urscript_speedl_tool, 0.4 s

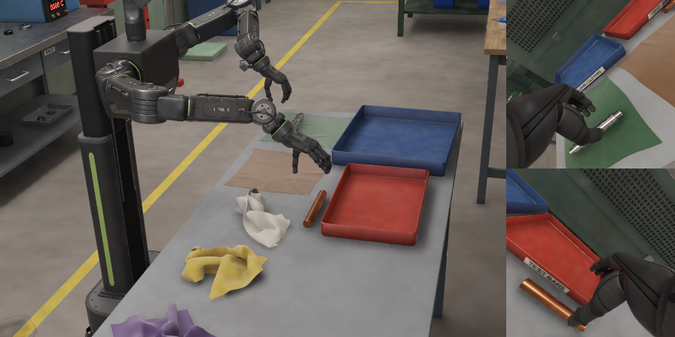R 114 805 1691, 16 99 -5, 94 -17 -30, 79, tips 13 -7 104, 18 84 105, 3 85 105, -10 85 102, -24 85 87. L 39 804 2246, 0 100 0, -95 0 31, 29, tips 12 -18 104, 18 -61 105, 3 -60 105, -10 -61 102, -23 -63 92. Base. Camera 1757, -2 43 90, 100 5 0

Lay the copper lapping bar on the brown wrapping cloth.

speedl(in_tool([-0.001, -0.005, 0.083, -0.01, -0.01, 0.00]), a=5) # right
rq_move(92) # right
set_thumb([0.001, 0.031, 0.001]) # right
set_index([0.000, -0.024, 0.001]) # right
set_middle([0.000, -0.025, 0.000]) # right
set_ring([0.000, -0.027, 0.000]) # right
set_little([0.001, -0.022, 0.009]) # right
speedl(in_tool([0.001, 0.001, 0.001, 0.00, 0.00, 0.00]), a=5) # left
rq_move(161) # left
set_thumb([0.000, 0.000, 0.000]) # left
set_index([0.000, 0.000, 0.000]) # left
set_middle([0.000, 0.000, 0.000]) # left
set_ring([0.000, 0.000, 0.000]) # left
set_little([0.000, 0.000, 0.000]) # left
set_base([0.000, 0.000, 0.000])
